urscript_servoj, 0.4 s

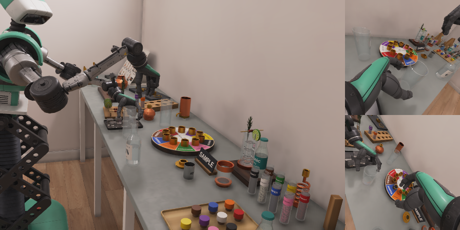R joints 51 65 -17 97 85 -85 -16, 520 -360 247, 0 0 -100, 82 57 0, 40, tips 15 19 125, 24 74 125, 7 74 125, -10 40 66, -21 39 60. L joints 63 20 -74 89 55 -29 70, 506 -182 94, -22 -79 -57, -96 27 1, 77, tips 15 -1 124, 24 -93 125, 6 -93 125, -10 -40 66, -21 -39 60. Torso joints 239. Base. Camera 140 -1578 568, 37 88 -30, 93 -36 7
servoj([0.8962, 1.1387, -0.2966, 1.6982, 1.4837, -1.4805, -0.2854]) # right
rq_move(148) # right
set_thumb([0.015, 0.019, 0.125]) # right
set_index([0.024, 0.074, 0.125]) # right
set_middle([0.007, 0.074, 0.125]) # right
set_ring([-0.010, 0.040, 0.066]) # right
set_little([-0.021, 0.039, 0.060]) # right
servoj([1.0928, 0.3450, -1.2959, 1.5549, 0.9670, -0.5062, 1.2195]) # left
rq_move(51) # left
set_thumb([0.015, -0.001, 0.124]) # left
set_index([0.024, -0.093, 0.125]) # left
set_middle([0.006, -0.093, 0.125]) # left
set_ring([-0.010, -0.040, 0.066]) # left
set_little([-0.021, -0.039, 0.060]) # left
set_torso([0.239])
set_base([0.000, 0.000, 0.0000])

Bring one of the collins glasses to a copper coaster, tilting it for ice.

rq_move(147) # right
set_middle([0.007, 0.074, 0.124]) # right
set_ring([-0.011, 0.040, 0.066]) # right
set_little([-0.021, 0.038, 0.059]) # right
servoj([1.0469, 0.2546, -1.2986, 1.4828, 0.8671, -0.4927, 1.2569]) # left
rq_move(69) # left
set_thumb([0.015, -0.005, 0.124]) # left
set_index([0.024, -0.088, 0.125]) # left
set_middle([0.006, -0.089, 0.125]) # left
set_ring([-0.010, -0.041, 0.066]) # left
set_little([-0.021, -0.040, 0.059]) # left
set_base([0.000, 0.000, -0.0001])
